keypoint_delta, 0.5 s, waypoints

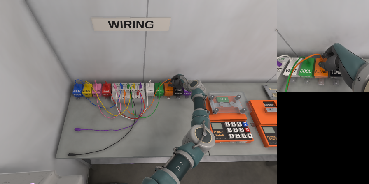R 214 835 609, -59 79 16, 24 -1 97, 2, tips 15 35 125, 16 59 126, 7 45 63, -10 43 55, -22 42 50. Base. Camera 910, 1 84 54, 100 -1 0

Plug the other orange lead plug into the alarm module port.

R499504499504502505502502496t503518494i502482493m500500500r500500500l501499500 B500500500
